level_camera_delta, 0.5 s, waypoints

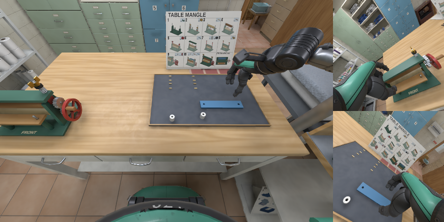R 254 324 362, -1 100 1, -3 -1 100, 51, tips 15 7 124, 21 73 125, 4 73 125, -9 33 68, -20 34 62. L -579 229 200, -2 99 17, 10 17 -98, 24, tips 22 -28 125, 21 -99 125, 5 -36 72, -9 -33 67, -19 -33 62. Base. Head 0 46. Camera 483, 0 80 60, 100 0 0

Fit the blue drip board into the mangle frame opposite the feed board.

R514602537503503500499t500500500i500500501m500500500r500500500l501500500 L500500500500500500499t501500500i500500500m500500500r500500499l501500500 B500500500
